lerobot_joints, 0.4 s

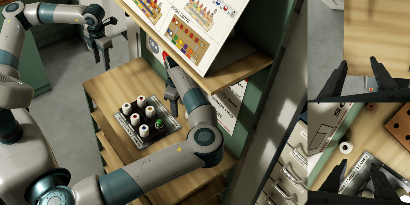R joints 100 18 -94 90 -86 87 -43, 651 -35 102, 10 0 -100, -91 -41 -9, 56. L joints 97 62 -85 115 -83 98 -117, 528 355 116, 1 0 -100, 16 -99 0, 56. Torso joints 635. Base. Camera 54 -696 1202, 37 52 -77, 81 -59 -1
{"right_j1.pos": 100.2, "right_j2.pos": 18.4, "right_j3.pos": -94.3, "right_j4.pos": 89.8, "right_j5.pos": -85.8, "right_j6.pos": 87.3, "right_j7.pos": -42.8, "right_grip.pos": 44, "left_j1.pos": 97.2, "left_j2.pos": 61.9, "left_j3.pos": -85.0, "left_j4.pos": 114.7, "left_j5.pos": -82.6, "left_j6.pos": 98.5, "left_j7.pos": -117.5, "left_grip.pos": 44, "t1.pos": 635.0, "forward.pos": 0.0, "left.pos": 0.0, "turn_left.pos": 0.0}

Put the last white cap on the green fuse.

{"right_j1.pos": 98.6, "right_j2.pos": 16.8, "right_j3.pos": -94.9, "right_j4.pos": 82.0, "right_j5.pos": -88.9, "right_j6.pos": 85.7, "right_j7.pos": -100.1, "right_grip.pos": 44, "left_j1.pos": 97.1, "left_j2.pos": 61.9, "left_j3.pos": -85.0, "left_j4.pos": 114.7, "left_j5.pos": -82.6, "left_j6.pos": 98.5, "left_j7.pos": -117.5, "left_grip.pos": 44, "t1.pos": 635.2, "forward.pos": 0.0, "left.pos": 0.0, "turn_left.pos": 0.0}
